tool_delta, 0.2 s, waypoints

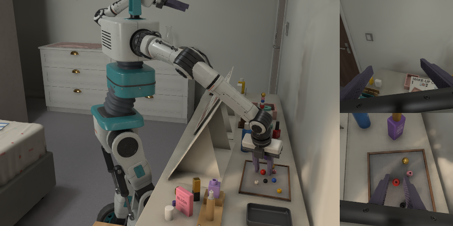R 358 620 1151, 23 89 40, 86 0 -50, 36. L 85 70 2004, 96 29 3, 7 -14 -99, 128. Base. Camera 640, 0 33 95, 100 -1 0

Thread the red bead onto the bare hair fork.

R500500500500500500464 L500500500 B500500500
